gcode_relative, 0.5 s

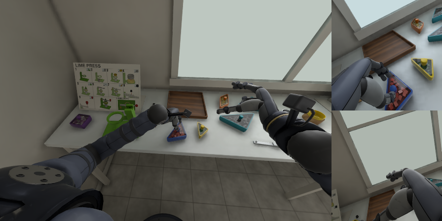R 497 -33 1199, 37 81 -45, 92 -25 30, 96, tips 15 -12 123, 24 105 124, 6 106 125, -10 40 67, -21 39 60. L 529 133 952, 11 -28 -95, -98 -21 -5, 34, tips 15 -22 124, 24 -71 125, 7 -71 125, -10 -40 66, -21 -39 60. Base. Camera 126 31 1448, 66 28 -70, 39 -92 0

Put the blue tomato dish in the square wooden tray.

T2 G91 G1 X0.4 Y-1.9 Z-13.4 A-0.4 B-0.2 C-0.1 S34.1
